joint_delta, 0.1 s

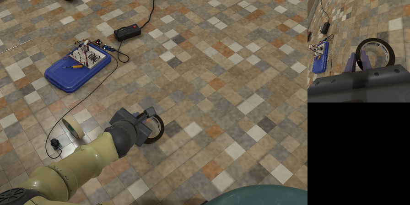R joints -44 108 -51 97 -9 -13 -36, 566 -121 103, 45 -61 -65, -89 -30 -34, 18. Torso joints 166. Camera 152 145 841, 47 -37 -80, -62 -79 0

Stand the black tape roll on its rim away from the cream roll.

R477494500542551427529499
